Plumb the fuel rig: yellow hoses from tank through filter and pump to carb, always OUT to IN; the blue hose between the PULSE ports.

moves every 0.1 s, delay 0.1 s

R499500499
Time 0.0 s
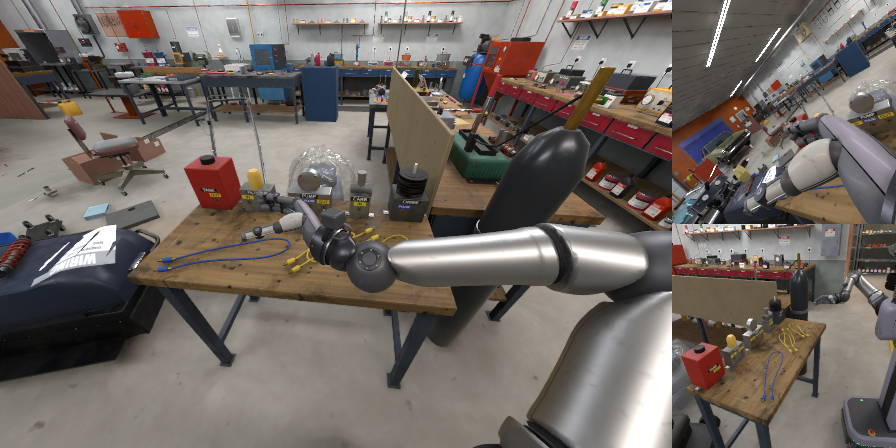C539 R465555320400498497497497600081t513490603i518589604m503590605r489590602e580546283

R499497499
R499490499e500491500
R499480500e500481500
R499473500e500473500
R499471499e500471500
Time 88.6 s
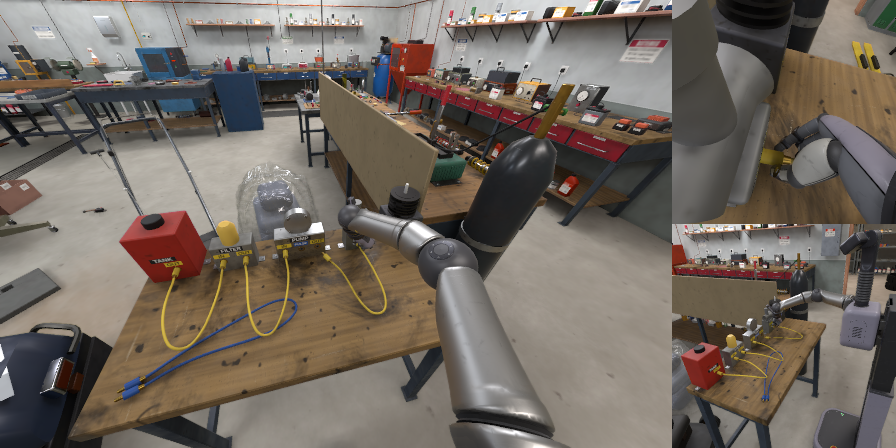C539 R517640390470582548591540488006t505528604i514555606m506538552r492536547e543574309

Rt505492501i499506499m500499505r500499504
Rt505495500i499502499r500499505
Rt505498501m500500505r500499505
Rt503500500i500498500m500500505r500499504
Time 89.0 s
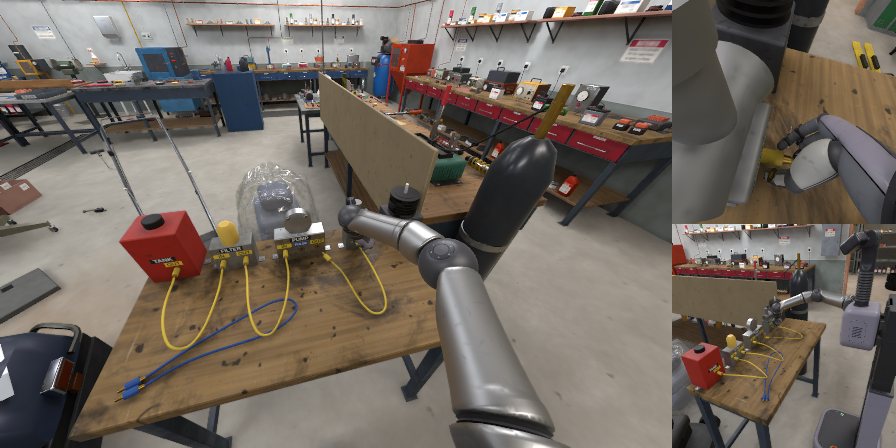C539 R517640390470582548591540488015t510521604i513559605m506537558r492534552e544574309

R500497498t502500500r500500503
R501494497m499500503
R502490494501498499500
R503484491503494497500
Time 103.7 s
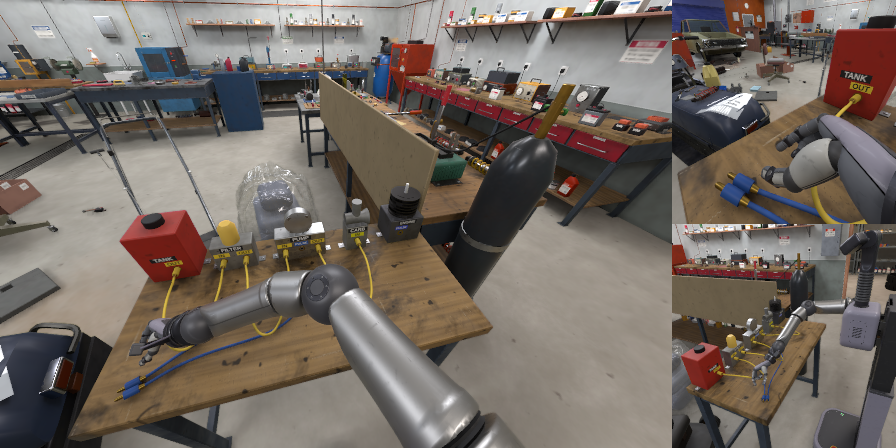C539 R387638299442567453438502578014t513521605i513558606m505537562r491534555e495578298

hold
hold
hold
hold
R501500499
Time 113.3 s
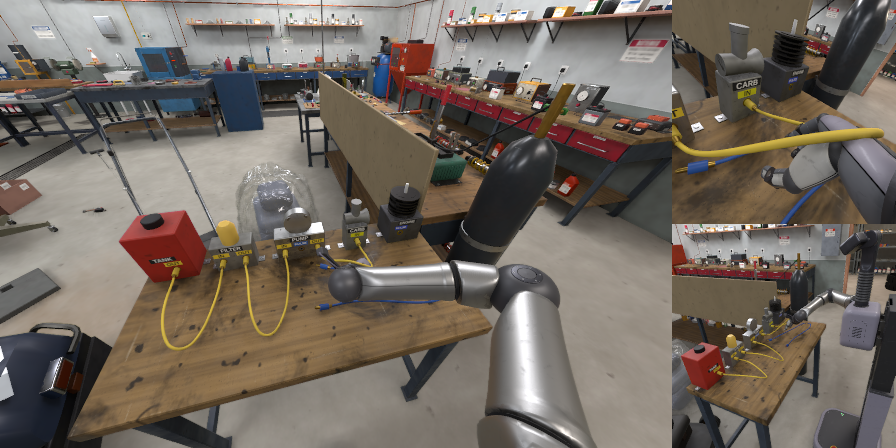C539 R505630350465581547581501559016t513521604i512560605m505537563r492534556e572579298

R474496479503476503500e512502492
R475496480503476503500e511503492
R475497481503477503500
R475497482502477503500
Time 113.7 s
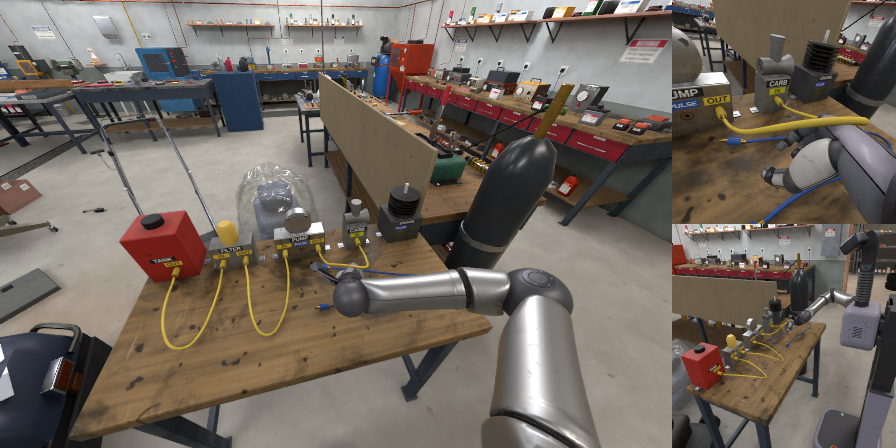C539 R498629345453579540565501576015t513521604i513559606m505537563r492534556e575579297

R476497483502478503500
R480497485501481503500
R486498489
hold
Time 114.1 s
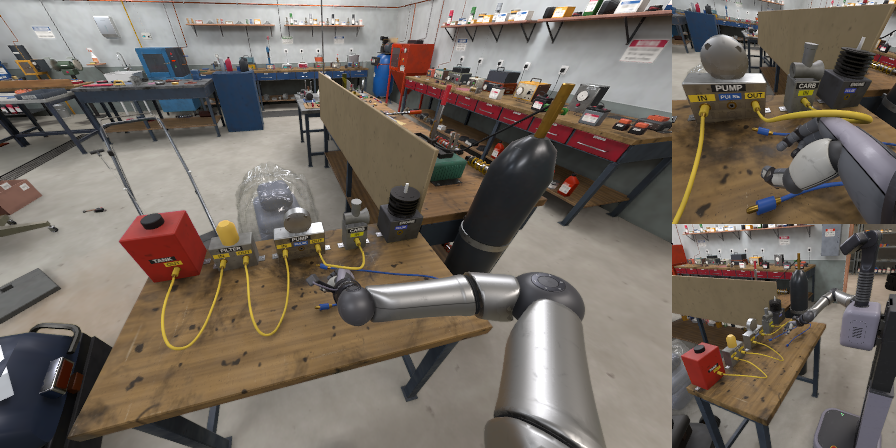C539 R490628339442576529545501589015t513521604i513559606m505537563r492534556e577579295

hold
R498499499500499500500
hold
hold
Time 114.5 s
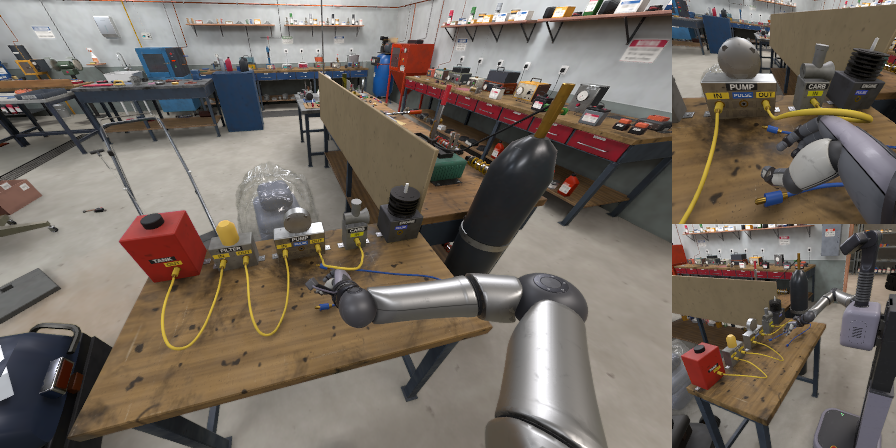C539 R488628338440576525541502591015t513521604i513559606m505537563r492534556e578579295

R502504499501492501500
R505510499502485502500
R508514499502478503500
R509516499501476504500
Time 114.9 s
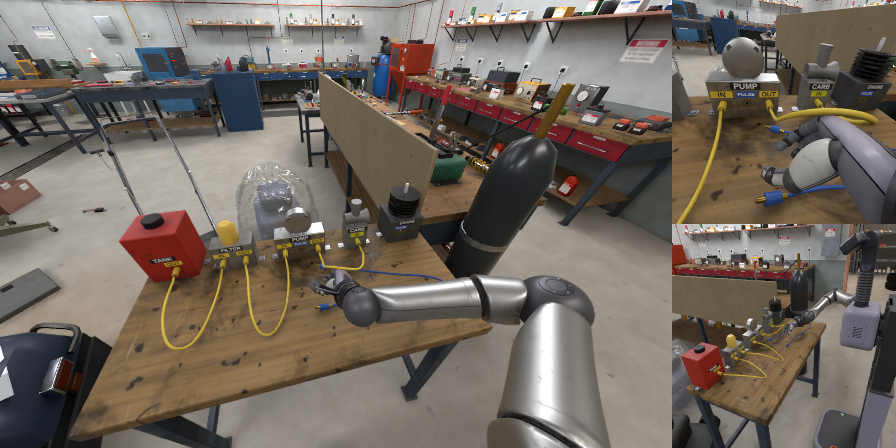C539 R489629338437575520532501595015t513521604i513559606m505537563r492534556e582580291

R509516500501475504500
R508516500500475504500
R507516500500475504500
R506516500500475504500
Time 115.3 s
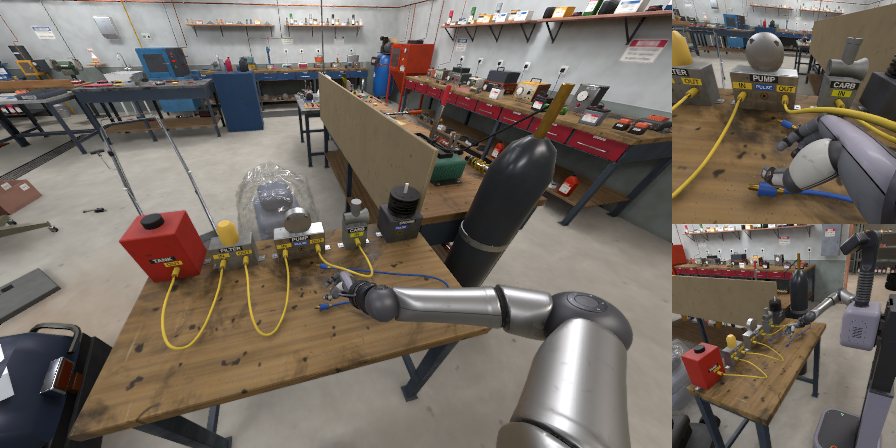C539 R491634337431572505508501600015t513521604i513559606m505537563r492534556e586580286

R504517500499474505500
R502518500499476505500
R499522500500482504500
R496527500500488502500
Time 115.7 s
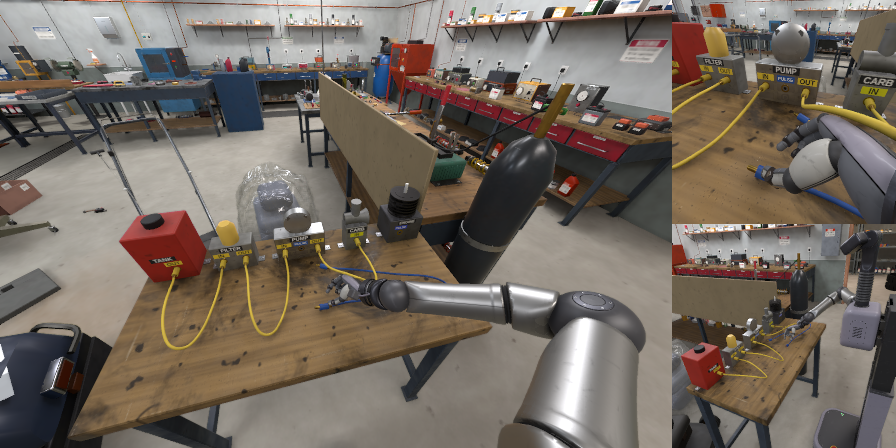C539 R493639336429569485481502598015t513521604i513559606m505537563r492534556e586577287

R494529498
R493525498
R494517498
hold
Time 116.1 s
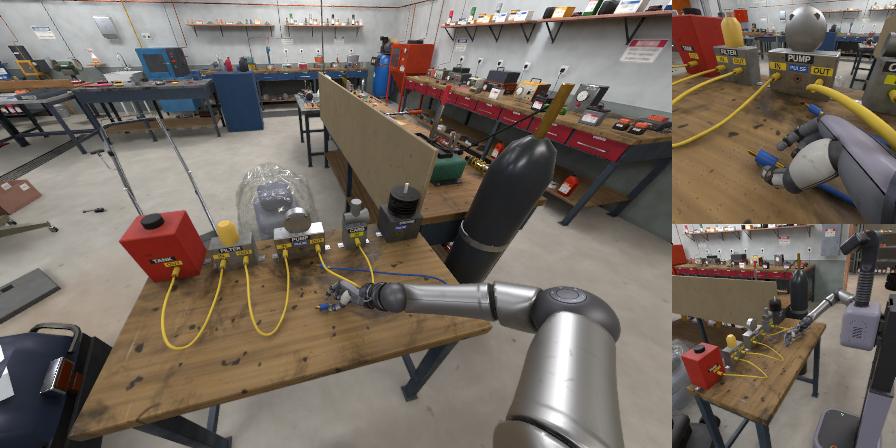C539 R492648336430567478471501596015t513521604i513559606m505537563r492534556e583582289

hold
hold
hold
hold
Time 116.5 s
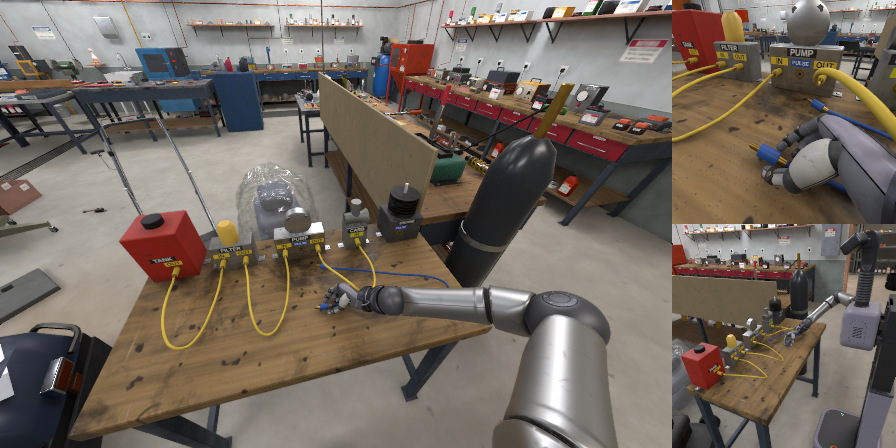C539 R491650336429567478471501596015t513521604i513559606m505537563r492534556e583583289

Rt500502501i500495500
Rt500503501i500494500
Rt500504500i500494500
Rt499506500i500493500
Rt500506500i501493500
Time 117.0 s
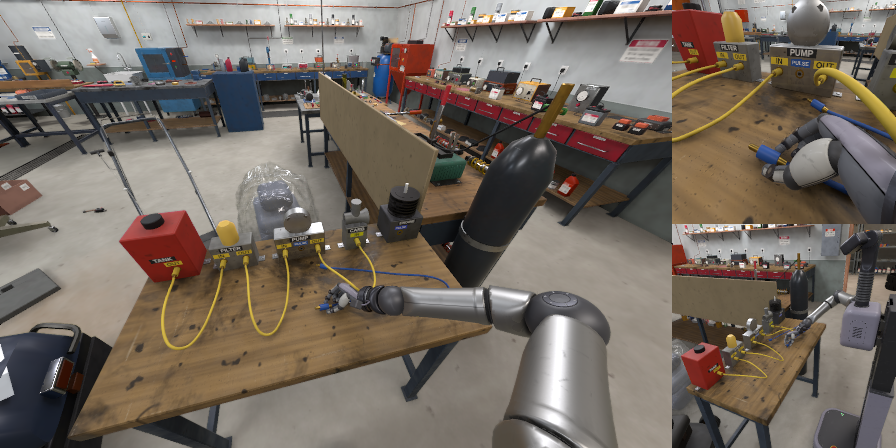C539 R491650336429567478471501596008t513524605i513552606m505537563r492534556e583583289

Rt499503500i500498500
Rt501511496i502488495m500500499r500500499
Rt502522491i504477489m500500497r500500497
R498499500t503529486i506471484
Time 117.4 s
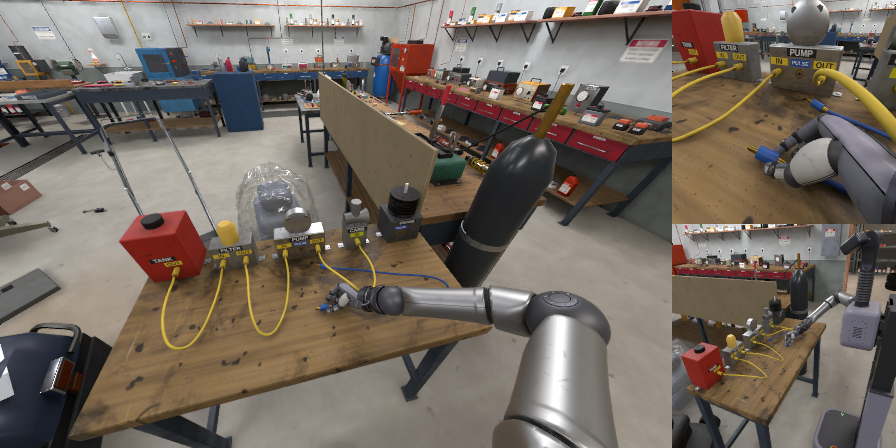C539 R491650336429567478471501596005t513526605i513550605m505537561r492534554e583583289

R494494499m500500497
R488489498499500500500t504529487i505472485m500500497r500500498
R481486498500503499500r500500498e499504501
R476485498500508499500m500500497r500500498
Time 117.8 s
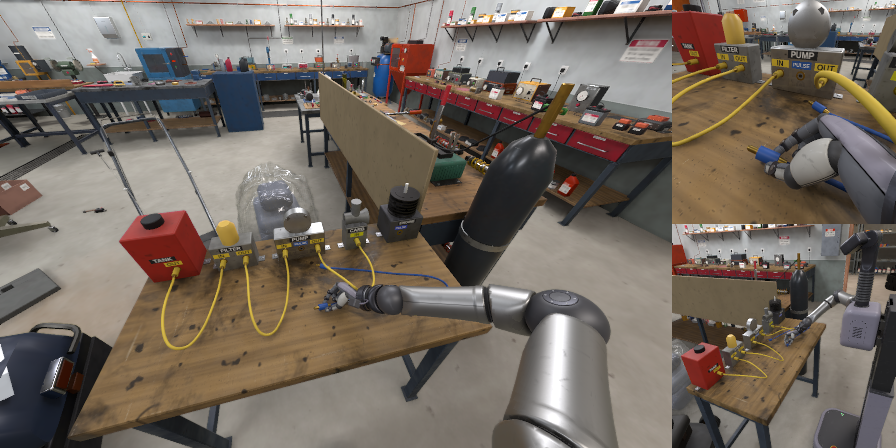C539 R489647336429567479472501596004t512527604i513549605m505537558r492534551e583583290

R475488498500514497500
R476491498500519497500m500500498r500500498
R477492499500523496500m500500498
R477493500501525497500
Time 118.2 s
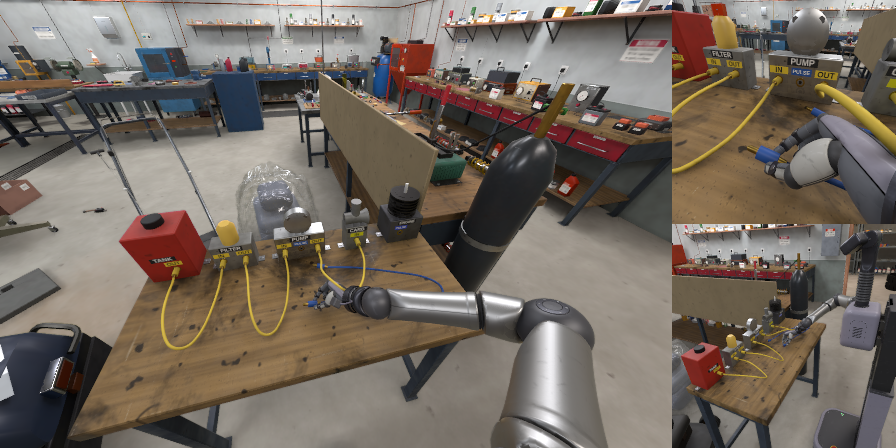C539 R482645335429570489486502599004t512527604i513549605m505537556r492534550e582589290

R477493502501525497500m500500498r500501498
R478493504501525497500
R480494508500525496500e466518518
R482495511499526496500e462515519
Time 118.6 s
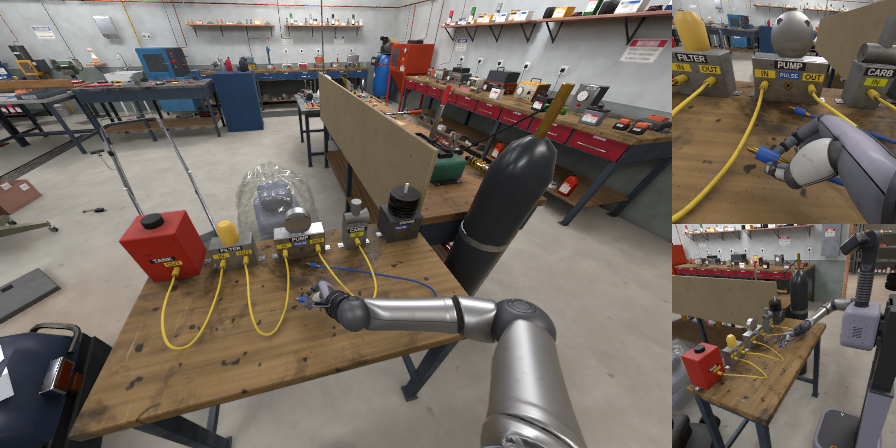C539 R475642337432572511517501599004t512527604i514549605m505537553r492535548e573597295

R484496514499526496500t505529486r500501499e460512519
R487496516499526496500e459509518
R489496517499525496500e459507516
R491496518498525496500e459508513
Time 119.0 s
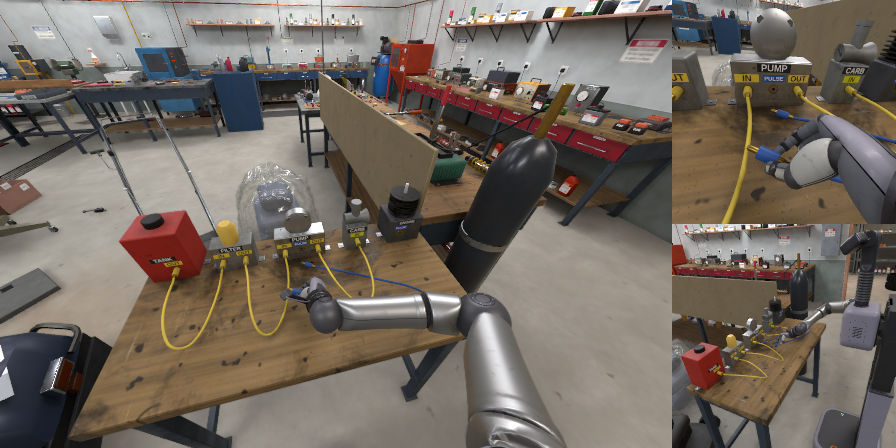C539 R471642343440575528544501590004t512527604i514550605m505537553r492536547e561600301

R492497519498525496500
R493497519498525496500
R494497519498525496500
R495497520498525496500
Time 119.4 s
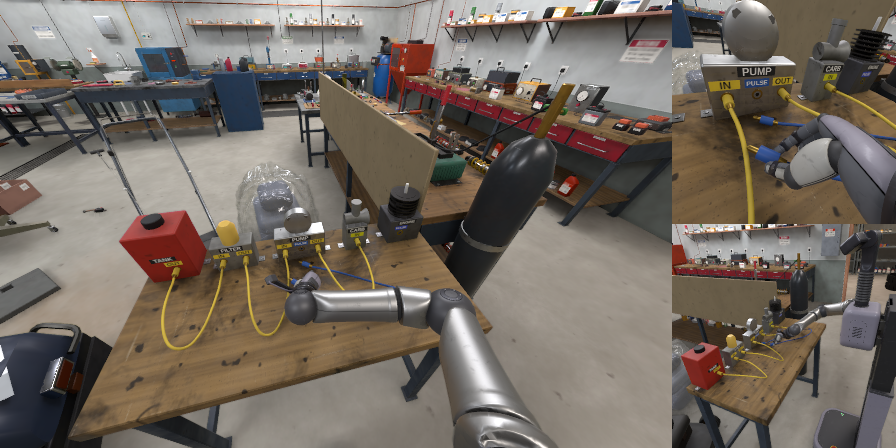C539 R469641350453578541566501575004t512527604i514550605m505537553r492536547e548602304

R496497520497526497500
R497497520497526497500
R498497520497525497500t506528487r500501500
R499498520497525497500
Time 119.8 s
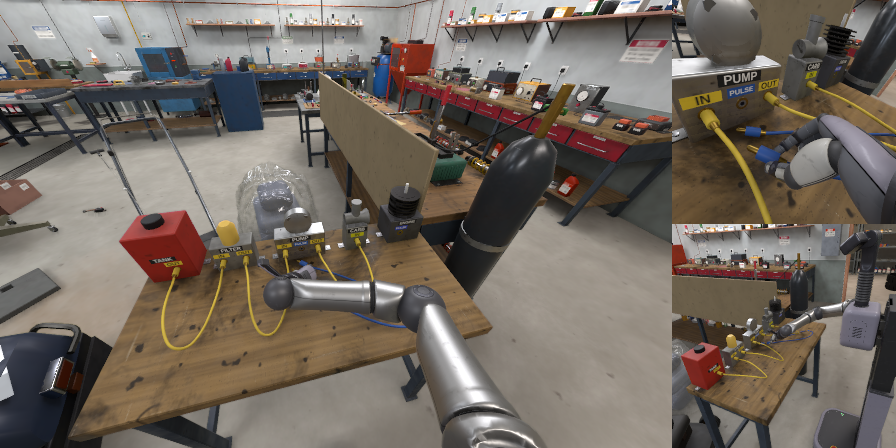C539 R469641357468581549585501553004t512527604i514550605m505537553r492536547e535602306

R501498520497525498500
R501498521497525498500
R501498523497523499500
R500499524497520499500
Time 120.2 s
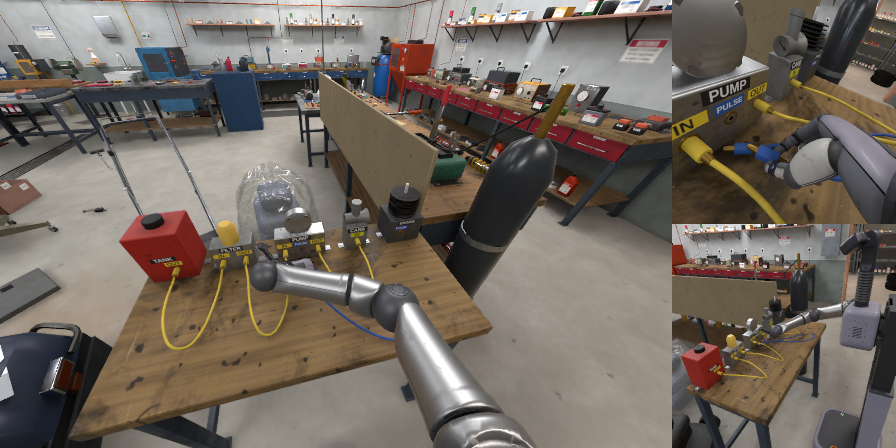C539 R470640363482583552595500532004t513527604i514550605m505537553r492537547e526601305

R499500524
R498499522499507500500
R499499516
hold
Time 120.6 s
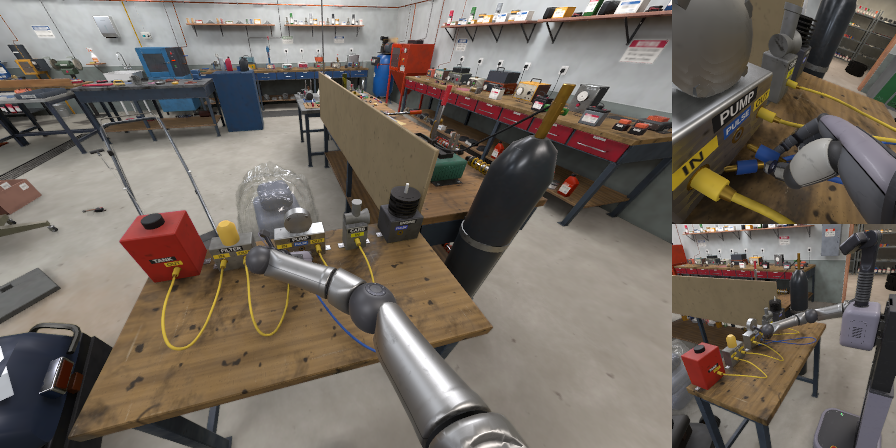C539 R470641371490585552598501518004t513527604i514550605m505537553r492537547e514598304

hold
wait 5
R499498499
hold
hold
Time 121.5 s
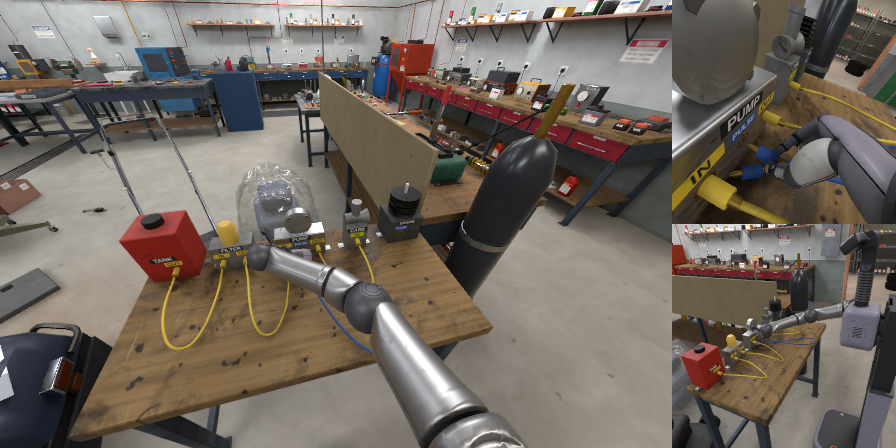C539 R470640372490585552598501517004t513527604i514550605m505537553r492537547e512597303

hold
hold
R501496491e507505501
R502493482500502499500
R500488471500507499500
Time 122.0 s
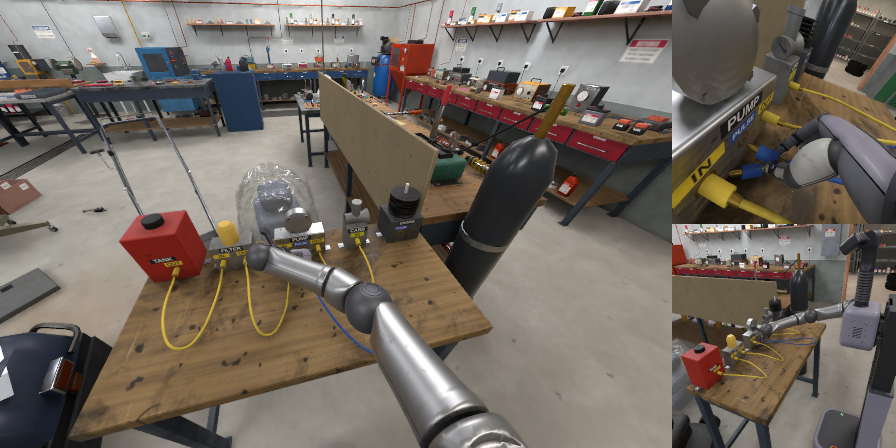C539 R470640371490585552598500517004t513527604i514550605m505537553r492537547e514598304

R496484464500513500500
R489480460500518500500e486481500
R485479458500520500500e478460502
R484477459500522499500e472446499
